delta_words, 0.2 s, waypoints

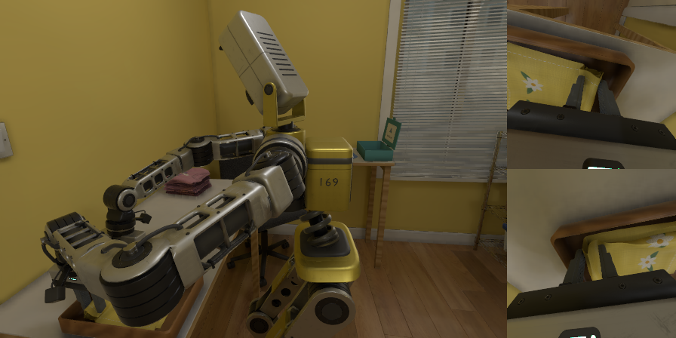R -361 465 627, -9 99 -14, 98 7 -18, 25. L -379 465 527, -4 98 17, -98 -7 17, 25. Base. Camera 1302, -1 29 96, 100 4 0

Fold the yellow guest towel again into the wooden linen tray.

R left 2 up 7 tipaway 0 open 4 L left 2 up 7 away 1 tipaway 0 open 4 B500500500
